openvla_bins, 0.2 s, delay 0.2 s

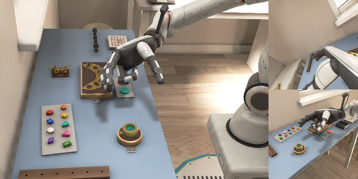R 0 -23 955, 11 79 -60, -99 10 -4, 128, tips 22 -9 176, 34 138 178, 9 142 178, -14 57 94, -30 56 85. Base. Camera 684, 8 -81 -57

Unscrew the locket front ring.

128 129 121 119 148 88 169 128 135 128 128 121 128 128 122 128 128 128 128 128 128 128 128 128 128
